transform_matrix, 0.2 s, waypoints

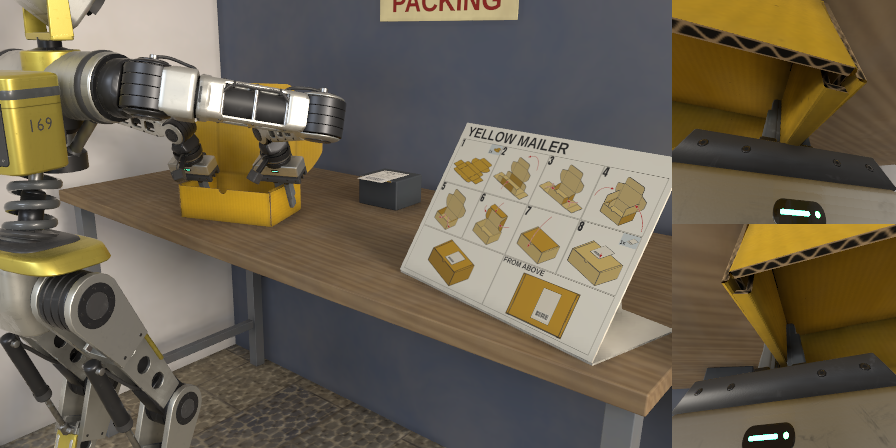R 487 -214 37, 42 5 -91, -13 99 0, 9. L 460 19 22, 40 5 -91, -12 99 0, 9. Base. Camera -802 -1037 438, 84 45 -29, 47 -88 -1
right matrix: -0.900 -0.126 0.418 0.487 -0.115 0.992 0.052 -0.214 -0.421 -0.002 -0.907 0.037; gripper: 0.009
left matrix: -0.907 -0.118 0.403 0.460 -0.108 0.993 0.048 0.019 -0.406 0.000 -0.914 0.022; gripper: 0.009
base: 0.000 0.000 0.000

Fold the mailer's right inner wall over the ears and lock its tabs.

right matrix: -0.898 -0.136 0.418 0.489 -0.123 0.991 0.057 -0.214 -0.422 0.000 -0.906 0.031
left matrix: -0.900 -0.112 0.422 0.461 -0.101 0.994 0.048 0.020 -0.425 0.001 -0.905 0.010
